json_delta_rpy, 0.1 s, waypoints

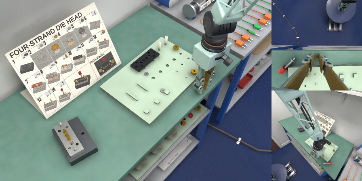R 642 -395 40, 0 0 -100, 13 99 0, 22. Camera 294 377 1041, 42 -44 -79, -72 -69 0

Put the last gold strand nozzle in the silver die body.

{"arm": {"position": {"x": -0.1, "y": 0.0, "z": -2.3}, "rotation": {"roll": 0.0, "pitch": -0.3, "yaw": 0.2}}}
